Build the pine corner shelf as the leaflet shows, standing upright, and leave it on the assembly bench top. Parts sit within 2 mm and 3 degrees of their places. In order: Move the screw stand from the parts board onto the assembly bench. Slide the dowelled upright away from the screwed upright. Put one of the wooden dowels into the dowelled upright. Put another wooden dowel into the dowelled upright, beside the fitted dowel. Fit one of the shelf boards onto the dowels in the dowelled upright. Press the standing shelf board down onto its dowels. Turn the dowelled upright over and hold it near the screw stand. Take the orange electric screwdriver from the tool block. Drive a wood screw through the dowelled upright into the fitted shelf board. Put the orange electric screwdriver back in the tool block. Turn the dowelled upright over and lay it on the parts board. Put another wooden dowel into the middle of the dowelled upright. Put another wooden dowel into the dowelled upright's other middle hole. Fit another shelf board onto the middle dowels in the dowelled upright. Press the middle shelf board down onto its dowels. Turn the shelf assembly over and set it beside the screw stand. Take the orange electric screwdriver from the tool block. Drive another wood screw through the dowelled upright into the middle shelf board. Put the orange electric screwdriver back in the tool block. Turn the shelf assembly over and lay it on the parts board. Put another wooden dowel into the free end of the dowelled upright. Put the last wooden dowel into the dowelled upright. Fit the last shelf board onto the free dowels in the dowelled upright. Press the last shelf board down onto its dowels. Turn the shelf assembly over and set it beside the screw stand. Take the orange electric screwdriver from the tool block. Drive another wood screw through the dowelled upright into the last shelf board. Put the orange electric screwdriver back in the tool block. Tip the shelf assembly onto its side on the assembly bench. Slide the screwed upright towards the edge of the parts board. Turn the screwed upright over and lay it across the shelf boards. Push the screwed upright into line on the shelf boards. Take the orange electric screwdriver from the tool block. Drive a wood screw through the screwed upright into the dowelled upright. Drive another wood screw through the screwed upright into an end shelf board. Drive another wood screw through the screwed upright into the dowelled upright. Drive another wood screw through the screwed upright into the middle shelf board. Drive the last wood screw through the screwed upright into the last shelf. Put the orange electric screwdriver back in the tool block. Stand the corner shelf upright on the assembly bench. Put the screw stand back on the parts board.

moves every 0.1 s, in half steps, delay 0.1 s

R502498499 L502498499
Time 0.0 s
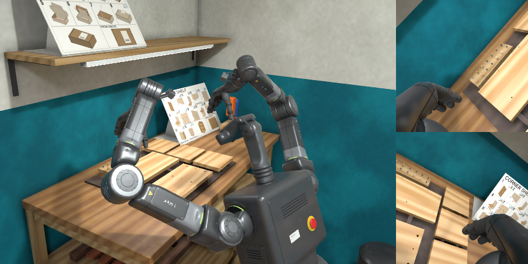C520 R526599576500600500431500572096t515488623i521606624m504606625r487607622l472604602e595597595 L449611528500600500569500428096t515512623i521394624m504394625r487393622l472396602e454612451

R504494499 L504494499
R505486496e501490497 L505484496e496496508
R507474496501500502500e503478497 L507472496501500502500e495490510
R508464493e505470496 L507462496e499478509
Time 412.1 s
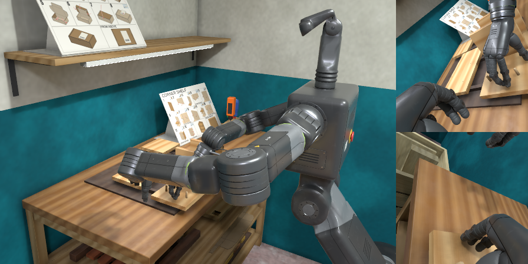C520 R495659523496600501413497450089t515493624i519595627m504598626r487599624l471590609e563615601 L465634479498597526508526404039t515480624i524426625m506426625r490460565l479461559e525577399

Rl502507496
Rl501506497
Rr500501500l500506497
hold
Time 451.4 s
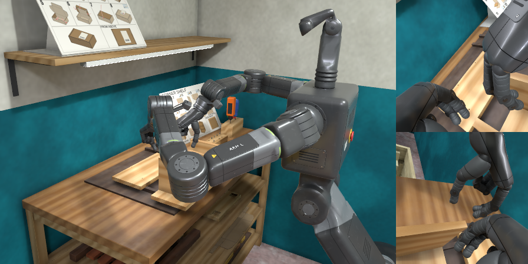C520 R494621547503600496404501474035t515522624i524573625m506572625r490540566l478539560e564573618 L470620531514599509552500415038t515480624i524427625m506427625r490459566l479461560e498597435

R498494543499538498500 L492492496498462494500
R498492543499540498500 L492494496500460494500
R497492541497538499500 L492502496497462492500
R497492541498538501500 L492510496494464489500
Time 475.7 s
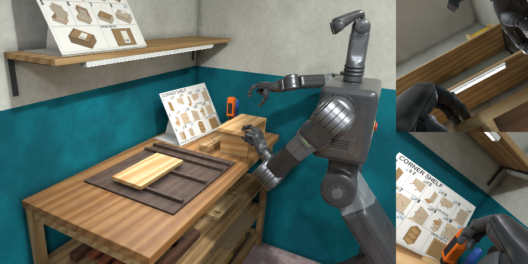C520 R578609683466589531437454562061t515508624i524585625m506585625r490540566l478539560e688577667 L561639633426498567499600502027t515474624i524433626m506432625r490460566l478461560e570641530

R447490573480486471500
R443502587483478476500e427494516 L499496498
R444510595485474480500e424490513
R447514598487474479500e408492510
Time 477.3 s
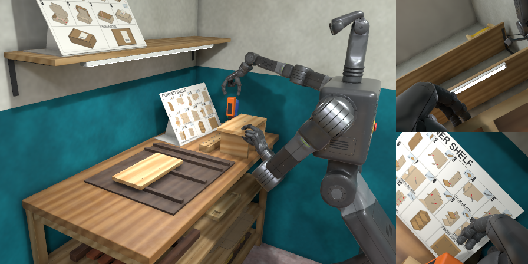C520 R552612726501600498408502539061t515508624i524585625m506585625r490540566l478539560e630574668 L561639633426498567499600501027t515474624i524433626m506432625r490460566l478461560e569642530

hold
hold
L501498497
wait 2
Ri500501500
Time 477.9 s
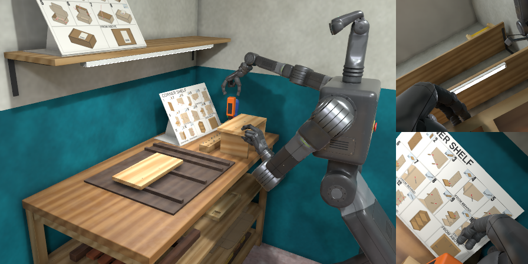C520 R552612727501600498408502539062t515508624i524585625m506585625r490540566l478539560e630574668 L560639633426498567499600501027t515474624i524433626m506432625r490460566l478461560e569642530

Rt500497501i500504501m500502501r500500501
Rt500491501i499511501m499507501r499499516l501498506
Rt500484500i498516500m498514501r498512541l501502528
Rt500483498i498515498m498517500r496544553l497527546
Ri498510498m498514500r498567538l492556539
Rm499508499r499550515l492557517
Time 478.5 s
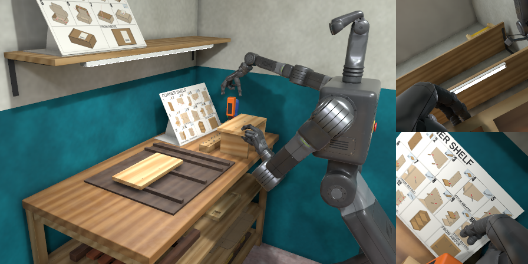C520 R552612726501600498408502539092t515493625i522602626m505599626r488551607l479541589e630574668 L560639633426498567499600501027t515474624i524433626m506432625r490460566l478461560e569642530

Rr501527500l496538498
Rr500509498l500517493
Rt500502501i500498501m500499500r500503499l501506497
R502510495503500501500t500509501i500490501m500494500r500494499l501495502
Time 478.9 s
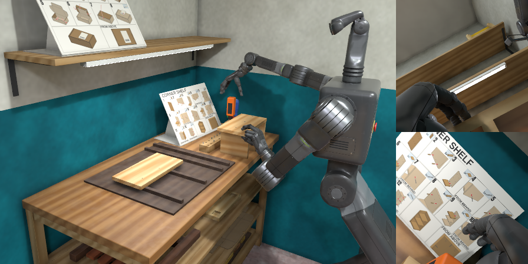C520 R552612726501600498408502539096t515488623i521606624m504606625r487604622l471599605e630574668 L560639633426498567499600501027t515474624i524433626m506432625r490460566l478461560e569642530

R506532492505500502500t500510501i500486501m500488500r500488500
R508552491t500512501i500489500m500488500r500489500l500495502
R506558494m500495500r500495500 L501498497
R502562495t500504501r500497500
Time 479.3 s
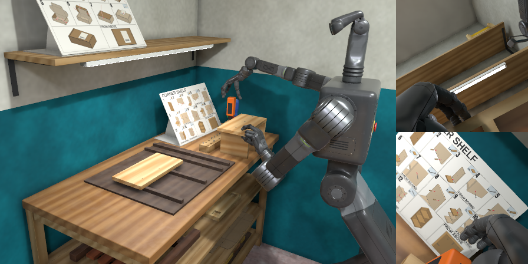C520 R553618726500600500408500539082t515497624i521593625m504596625r487594622l473591608e635578669 L561639633426498567499600501027t515474624i524433626m506432625r490460566l478461560e569642530

R501562497t500500501i500495500m500499500r500499500l499503499
R499554498t500491498i501500500m500497500
R501546497t500498498i500501500
R501528496m500498500
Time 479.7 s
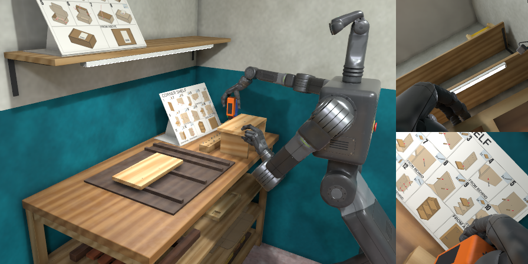C520 R553632726501600500408501539077t515499626i521589625m504594625r487592622l473591608e635584669 L560639633426498567499600501027t515474624i524433626m506432625r490460566l478461560e569642530

Rt500501499
R501498496t500501500i500499500
Rt500503500i500500501
Rt500501500i500498500r500499500l500499500
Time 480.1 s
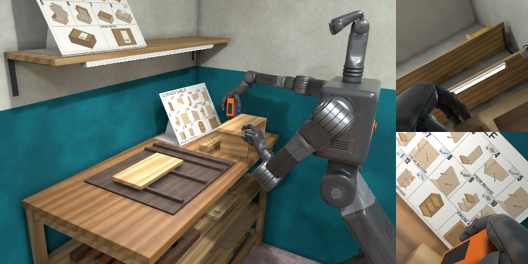C520 R553636726500600500408500539077t515500624i521591625m504592625r487592622l473592608e635586669 L560639633426498567499600501027t515474624i524433626m506432625r490460566l478461560e569642530

Rt500505500i500495500m500495500r500495500l500495501
Rt500505500i500497500l500494501
Ri500495500m500495500r500495500l499498500
Rt500505500i500495500m500495500r500495500l499501499
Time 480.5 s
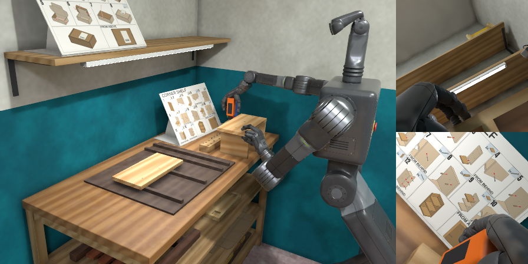C520 R553636726500600500408500539068t515505624i521588626m504588625r487588622l474583611e635586669 L560639633426498567499600501027t515474624i524433626m506432625r490460566l478461560e569642530

Rt500505500i500496500m500495500r500495500l499503498
Rt500505500i500495500m500495500r500495500l499503498
Rt500505500i500495500m500495500r500495500l499504498
R501498497t500505500i500495500m500495500r500495500l499508498
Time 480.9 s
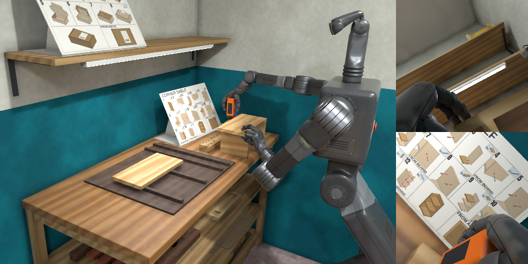C520 R553636726500600500408500539056t515510624i521582626m504582625r488582622l473582611e635586669 L560639633426498567499600501027t515474624i524433626m506432625r490460566l478461560e569642530

Rt500505500i500495500m500495500r500495500
Rt500504500i500495500m500495500r500495500
Rt500504500i500495500m500495500r500495500
Rt500504500i500495500m500495500r500495500
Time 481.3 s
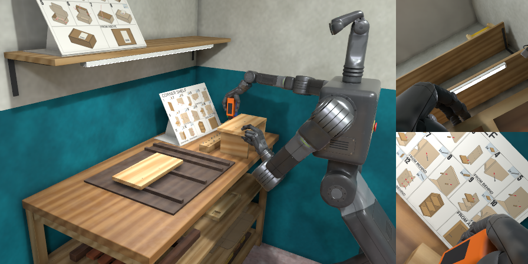C520 R553636726500600500408500539045t515516624i521575626m504576625r488576622l472590609e635586669 L560639633426498567499600501027t515474624i524433626m506432625r490460566l478461560e569642530

Rt500499500i501500500m500498500r500495500
Rt500509499i500494499m500497499r500496500
Rt501520496i500489497m500495498l500499500
Rt502528493i499484497m500493498r500498500
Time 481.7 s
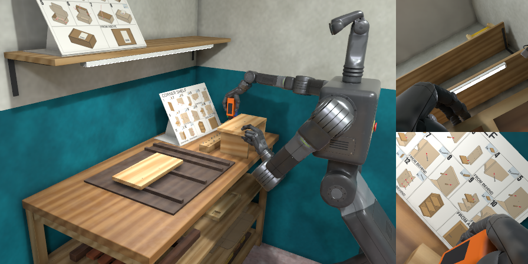C520 R553636726500600500408500539039t515520624i521574625m504574625r488571622l472590609e635586669 L560639633426498567499600501027t515474624i524433626m506432625r490460566l478461560e569642530

Rt502524494i499485497m500492498r500495499l500499500
Rt502525493i499483496m500490497l500498501
hold
Ri500482496r501495499
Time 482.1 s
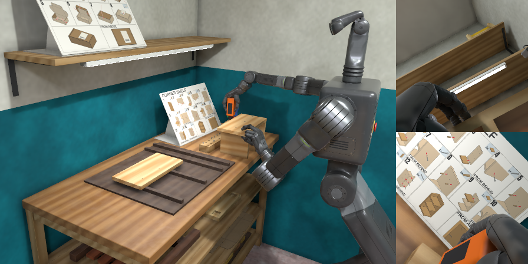C520 R553636726500600500408500539036t516522624i520573625m504573625r487569622l472588609e635586669 L560639633426498567499600501027t515474624i524433626m506432625r490460566l478461560e569642530

Rl500501500
R501480496
R501454496e503474501
R501424496
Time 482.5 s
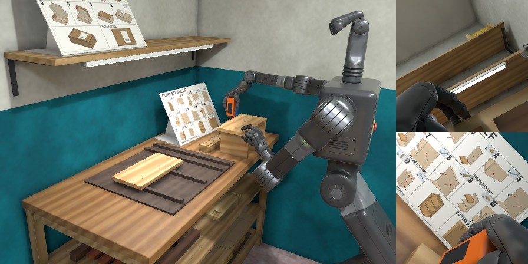C520 R553634726500600500408500539036t516521624i521573626m504573625r488569622l472588610e635586669 L560639633426498567499600501027t515474624i524433626m506432625r490460566l478461560e569642530

R502404495
R499396485
R492398475
R479414452500498500500
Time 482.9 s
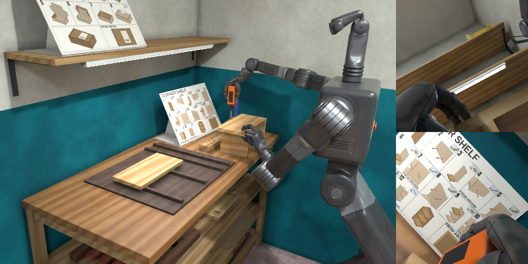C520 R553616725500600500408500539036t516521624i521572626m504572625r488569622l472588610e636578669 L560639633426498567499600502027t515474624i524433626m506432625r490460566l478461560e569642530

R468434426
R461456410e511480501
R459470404500498500500t500526493m501491498
R458480402
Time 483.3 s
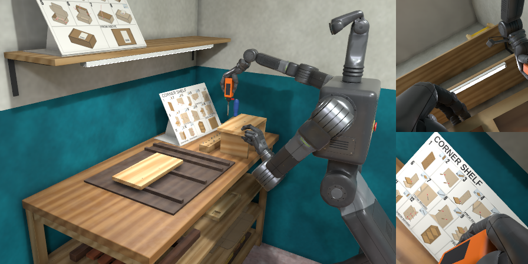C520 R546604710500600500408500538036t516521624i521572626m504572625r488569622l472588610e637572670 L560639633426498567499600501027t515474624i524433626m506432625r490460566l478461560e570642530

R457488400500498500500
R456498403500498500500
R457506405500496500500
R459514404
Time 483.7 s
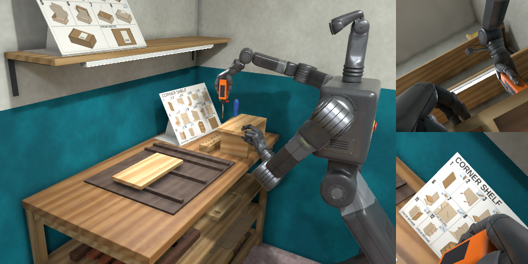C520 R536604690500600500407500537036t516521624i521572626m504572626r488569622l472588610e635572669 L560639633426498567499600501027t515474624i524433626m506432625r490460566l478461560e570642530

R459522404e471504491
R465536417498498501500e476508491
R474548435e483520493
R484552461500498500500e492524496
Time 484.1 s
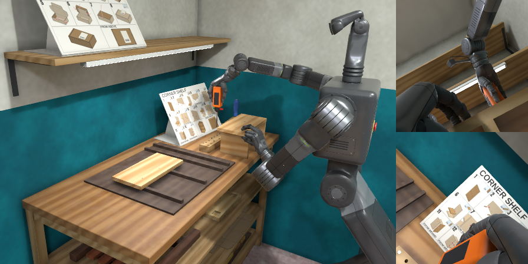C520 R528610672500600500406500535036t516521624i521572626m504572626r488569622l472588610e629573667 L560639633426498567499600502027t515474624i524433626m506432625r490460566l478461560e570642530

R494552481e497522499
R500532494
hold
R501498497
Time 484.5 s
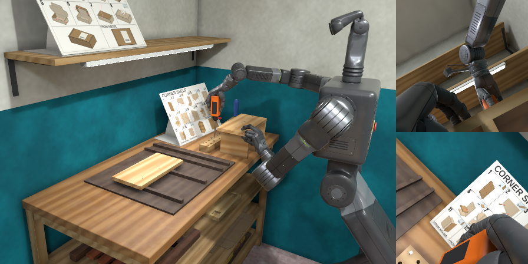C520 R527620669500600500406500535036t516521624i521572626m504572626r488569622l472588610e628577667 L560639633426498567499600501027t515474624i524433626m506432625r490460566l478461560e570642530

hold
hold
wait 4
R502508499503500501500
R502522499503500503500
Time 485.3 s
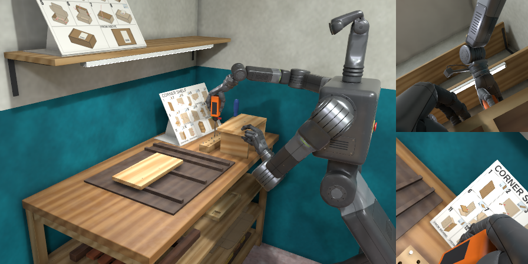C520 R527620669500600500406500534036t516521624i521572626m504572626r488569622l472588610e628577667 L560639633426498567499600501027t515474624i524433626m506432625r490460566l478461560e570642530

R502528499
R501520497
R501510497
hold
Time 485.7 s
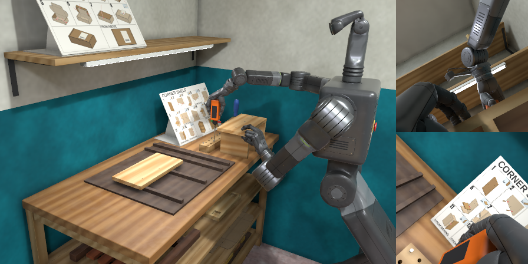C520 R527626669499600501406499534036t516521624i521572626m504572626r488569622l472588610e629580667 L560639633426498567499600501027t515474624i524433626m506432625r490460566l478461560e570642530

hold
hold
hold
R501498497
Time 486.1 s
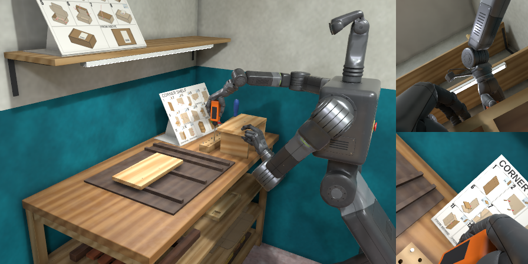C520 R527626669499600501406499534036t516521624i521572626m504572626r488569622l472588610e629580667 L560639633426498567499600501027t515474624i524433626m506432625r490460566l478461560e570642530

R501500496
R501502496
R501504497
hold
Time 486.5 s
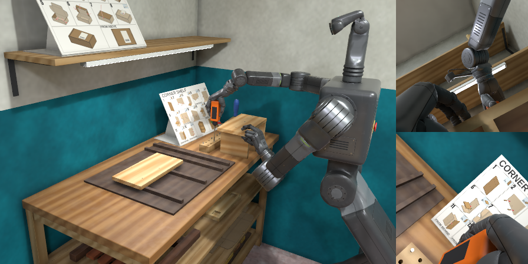C520 R527626669499600501406498534036t516521624i521572626m504572626r488569622l472588610e629581667 L561639633426498567499600501027t515474624i524433626m506432625r490460566l478461560e570642530

hold
R501504497
hold
hold
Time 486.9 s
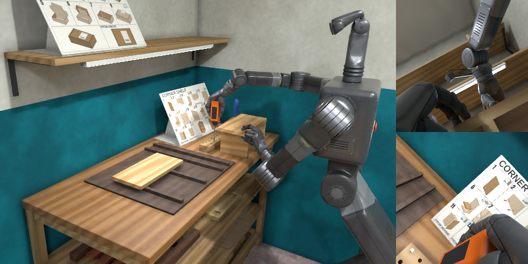C520 R527627669499600501406498534036t515521624i521572626m504572626r488569622l472588610e629581667 L560639633426498567499600501027t515474624i524433626m506432625r490460566l478461560e570642530

hold
hold
R501500497
R501480497
